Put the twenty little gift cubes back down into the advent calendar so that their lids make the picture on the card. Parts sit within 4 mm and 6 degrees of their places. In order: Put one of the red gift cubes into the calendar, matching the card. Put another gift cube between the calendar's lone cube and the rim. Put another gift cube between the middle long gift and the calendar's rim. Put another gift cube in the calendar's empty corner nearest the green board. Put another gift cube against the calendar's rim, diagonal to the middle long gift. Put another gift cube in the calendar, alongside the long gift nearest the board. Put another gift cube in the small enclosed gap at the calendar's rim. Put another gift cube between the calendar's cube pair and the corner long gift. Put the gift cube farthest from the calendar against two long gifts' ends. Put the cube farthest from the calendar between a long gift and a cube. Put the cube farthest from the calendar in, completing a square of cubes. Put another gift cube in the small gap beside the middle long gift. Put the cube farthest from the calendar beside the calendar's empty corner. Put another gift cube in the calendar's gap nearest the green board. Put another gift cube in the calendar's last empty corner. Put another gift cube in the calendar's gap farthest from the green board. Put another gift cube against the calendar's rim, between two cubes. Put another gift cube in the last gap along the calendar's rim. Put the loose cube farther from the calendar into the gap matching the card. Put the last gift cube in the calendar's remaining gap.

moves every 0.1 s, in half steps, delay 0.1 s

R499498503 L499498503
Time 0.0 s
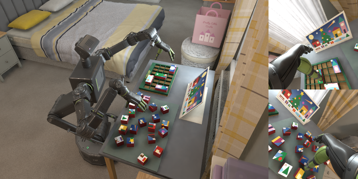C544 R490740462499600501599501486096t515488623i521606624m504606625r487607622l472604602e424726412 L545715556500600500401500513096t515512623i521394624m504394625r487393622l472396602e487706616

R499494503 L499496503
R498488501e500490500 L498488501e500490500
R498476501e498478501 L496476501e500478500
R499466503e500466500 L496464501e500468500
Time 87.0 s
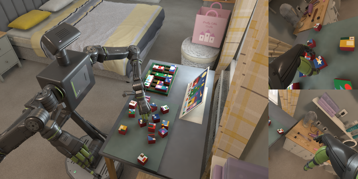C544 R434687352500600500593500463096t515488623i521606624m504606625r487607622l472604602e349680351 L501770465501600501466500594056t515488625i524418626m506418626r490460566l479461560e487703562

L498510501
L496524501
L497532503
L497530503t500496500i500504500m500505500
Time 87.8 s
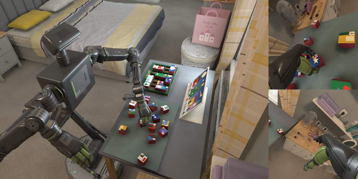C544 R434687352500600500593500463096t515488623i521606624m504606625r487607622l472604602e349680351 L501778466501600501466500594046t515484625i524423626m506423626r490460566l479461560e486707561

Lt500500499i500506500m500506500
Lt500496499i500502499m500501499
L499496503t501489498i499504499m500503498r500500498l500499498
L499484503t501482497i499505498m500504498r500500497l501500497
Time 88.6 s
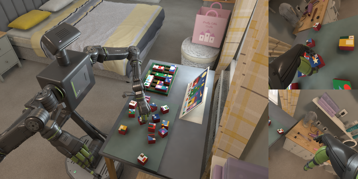C544 R434687352500600500593500463096t515488623i521606624m504606625r487607622l472604602e349680351 L501770465501600500466500594041t515482624i524426626m507426626r490460562l479461556e486704562

L513456527501482502500r500500497l500500498
L525470548503466501500
L535480568503450501500r500499497l500499498
L544492584503438501500
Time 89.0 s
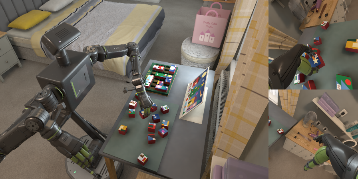C544 R434687352500600500593500463096t515488623i521606624m504606625r487607622l472604602e349680351 L505762473500600502448499585041t515482624i524426626m507426625r491460559l479461553e485699567

L549496592504432500500
L550498594504430500500t502485498m499507498r499499499l500499499
L551498592504430499500
L552500593506430498500
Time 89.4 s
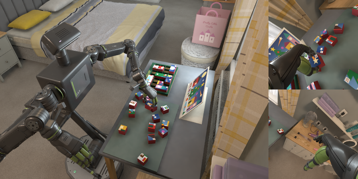C544 R434687352500600500593500463096t515488623i521606624m504606625r487607622l472604602e349680351 L516761492498600503413497549041t515482624i524426626m506427625r490459557l478459552e479698576

L552500593506430498500r500498499l500499499e492488512
L552500593506430498500e496492506
L551498592506430498500e499496503
L549498592507430497500
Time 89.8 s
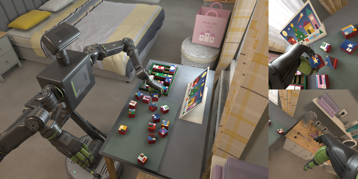C544 R434687352500600500593500463096t515488623i521606624m504606625r487607622l472604602e349680351 L528761512498600506400498499041t515482624i524426626m506427625r490457556l478458551e476697579

L550498594507430497500
L552500593507430495500
L551500592507430495500
L551500592507430495500
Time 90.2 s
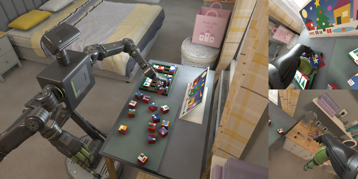C544 R434687352500600500593500463096t515488623i521606624m504606625r487607622l472604602e349680351 L539761532497600508414501449041t515482624i524426626m506427625r490457556l478458551e477697579

L551500590507430495500t500485497
L545504581507438495500e522506470
L539506571507448495500e525504466
L530506553505460496500
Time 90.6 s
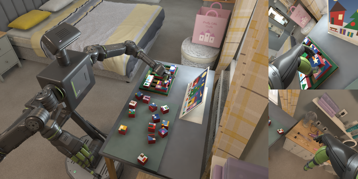C544 R434687352500600500593500463096t515488623i521606624m504606625r487607622l472604602e349680351 L549762550495599511448507415041t515482624i523426626m506427625r490457556l478458551e481699573

L517506532503474497500
L507502517502488499500
L500498506502496499500
hold
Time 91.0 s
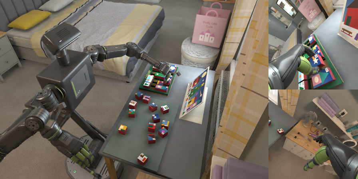C544 R434687352500600500593500463096t515488623i521606624m504606625r487607622l472604602e348680351 L553763557494599512463509407041t515482624i523426626m506427625r490457556l478458551e483700569

hold
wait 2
L497500499
hold
hold
